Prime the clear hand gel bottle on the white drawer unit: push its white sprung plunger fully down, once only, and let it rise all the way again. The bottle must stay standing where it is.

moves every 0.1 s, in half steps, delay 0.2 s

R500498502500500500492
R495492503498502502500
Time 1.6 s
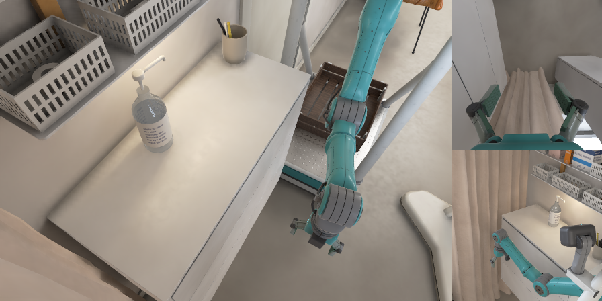C556 R557699313500600500586500450096

R484480504495506507476
R472468504492510512500
R462456505491514514466
R451444509490518519500
R442430513489522523461
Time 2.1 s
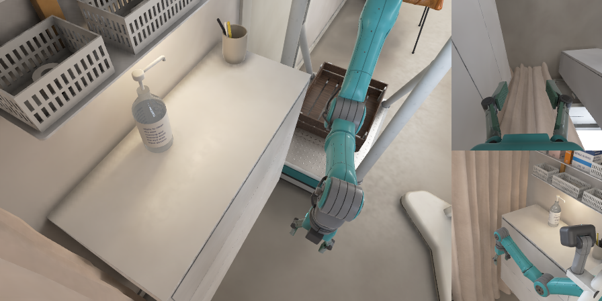C556 R551693313492600496582504443064

R438422516487524525500
R437416521488526527460
R438414524490526527500
R438414524489528525500
R438412526491528525500
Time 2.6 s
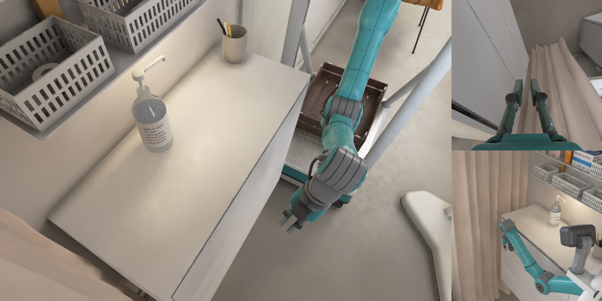C556 R534672318468594489565514425000

R441410530491528525500
R444408531491528525500
R442408534493530524500
R443406536493532522500
R445408537495530522500
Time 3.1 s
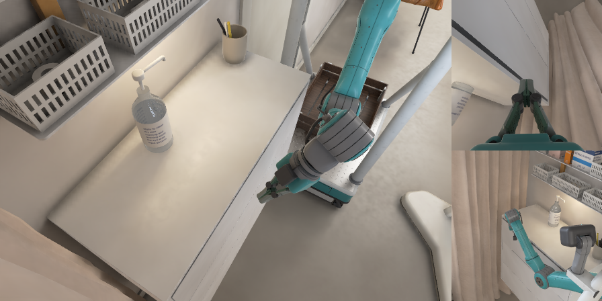C556 R518648325445583493539518410000

R445408537495530524500
R445408539495532524500
R444410542495532522500
R444412542495530522500
R444416542495530524500
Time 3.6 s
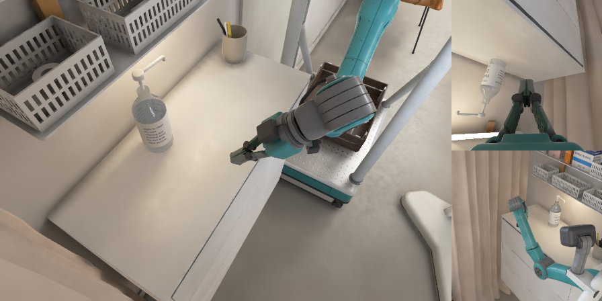C556 R502623336430571508507518402000

R442420544497530523500
R439426547497530523500
R439432547498530525500
R437442549498530525500
R434452552498530525500
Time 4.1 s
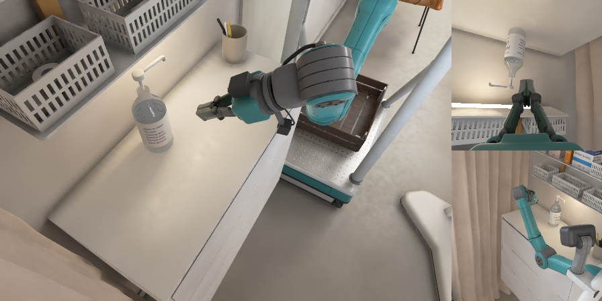C556 R485603347421555527475512404000

R435464550497526523500
R444478544499522521500
R453490537500518516500
R462496529499514513500
R472500523498512511500
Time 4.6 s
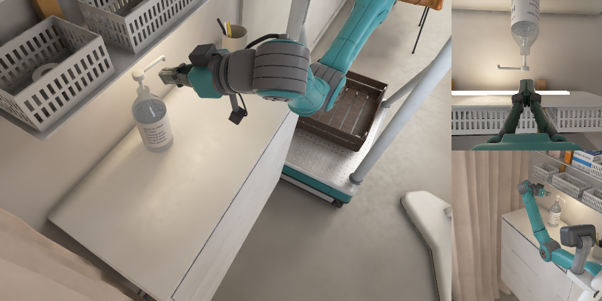C556 R469595359420540545452503412000

R481502517500508508500
R490500510
hold
hold
hold
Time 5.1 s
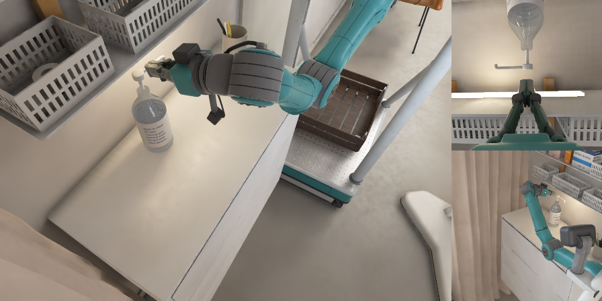C556 R464595362421536550446500416000

hold
hold
R503496503
R505494503
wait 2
R499498504
R484500512500502502500
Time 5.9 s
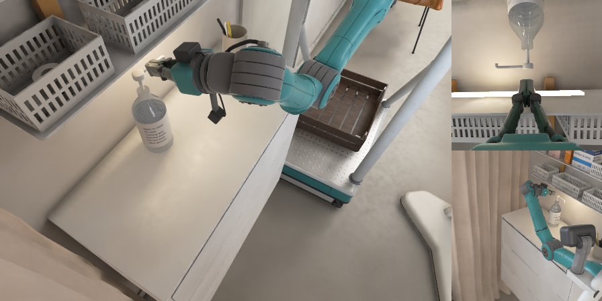C556 R464595363421536550447500416000

R468504520501502504500
R460506523503502505500
R464510523503502505500
R477512516503502505500
R488512511503502505500
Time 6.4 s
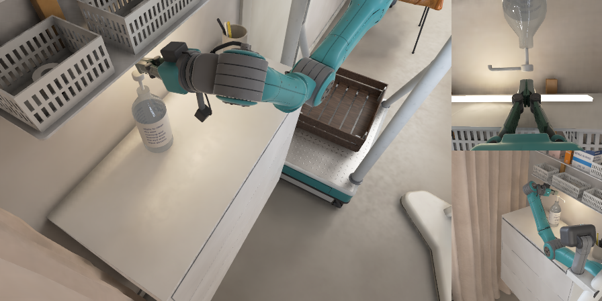C556 R456597367421532552445500417000

R497514505
R498518502
R500520502
R500524502
R500528502
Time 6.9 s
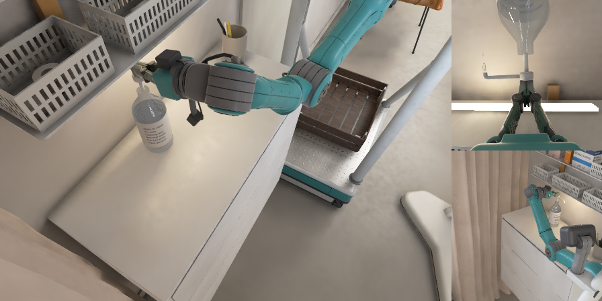C556 R454602368420529553444499417000

R500530500
R500532500
R498536500
R498538500
R498542500
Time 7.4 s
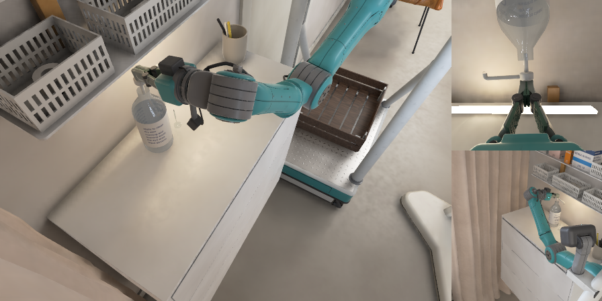C556 R454603368420526554444498417000

hold
hold
hold
R498540500
R498530500
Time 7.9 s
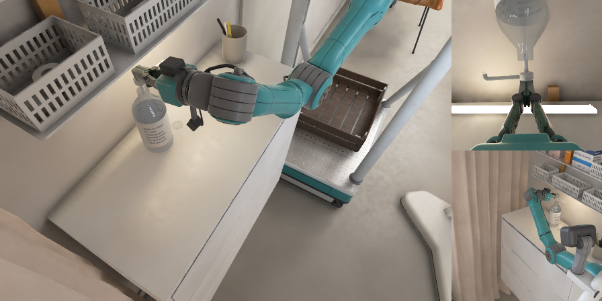C556 R454603368419525554444498417000

R498520500
R498506500
R498492500
R498480500
R502476500
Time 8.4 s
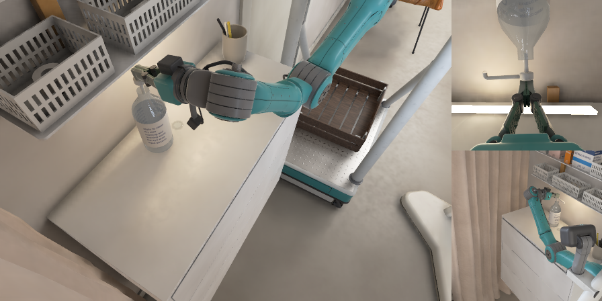C556 R454602368420528554444500417000

R515476494
R530476487500500500540
R550478474500500500540
R566480464500500500540
R577482458500500500540
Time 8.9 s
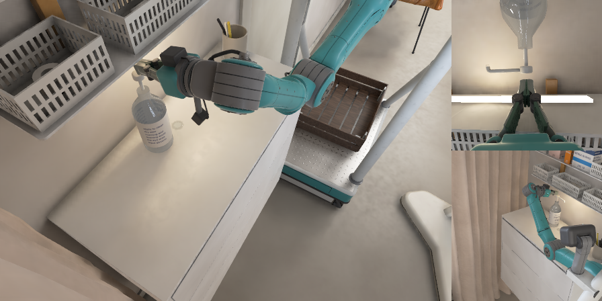C556 R460596364421529553444500417000

R577482458500500500540
R568482464500500500540
R555484471500500500540
R536488479500500500540
R524492488498502500528
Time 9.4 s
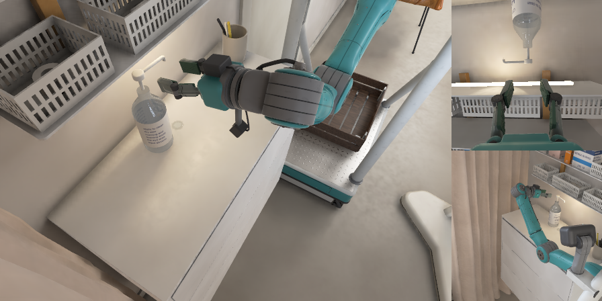C556 R478592353420529553445500417068

R513496495
R504496501500500500500
hold
hold
R500498502
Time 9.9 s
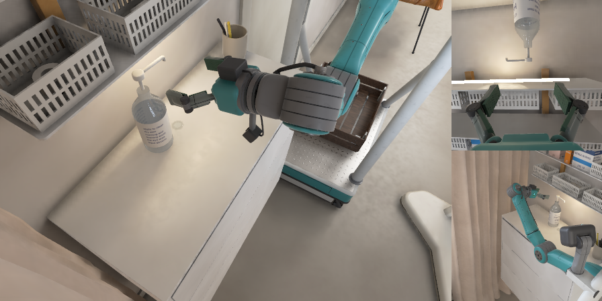C556 R482591351421529553444500417096

hold
hold
hold
hold
hold
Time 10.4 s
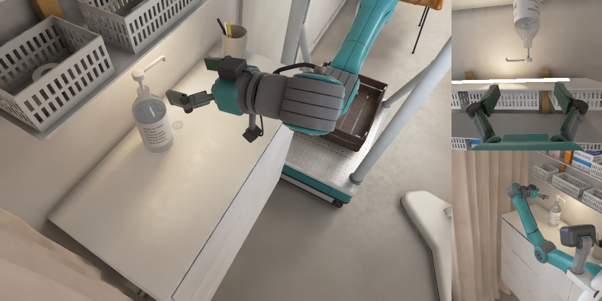C556 R482591351421529553444500417096

hold
hold
hold
hold
hold
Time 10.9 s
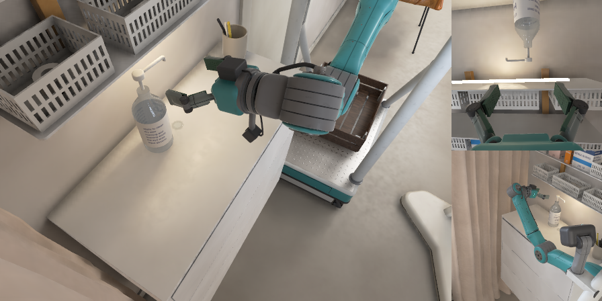C556 R481591351421529553444500417096

hold
hold
hold
hold
hold
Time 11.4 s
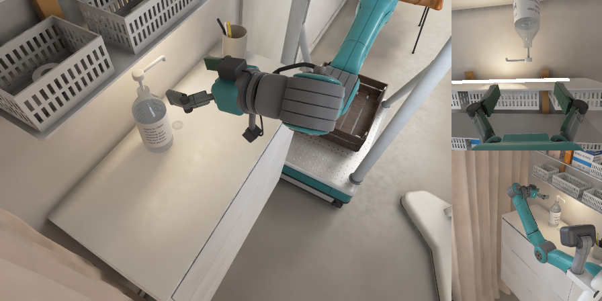C556 R481591351421529553444500417096

done
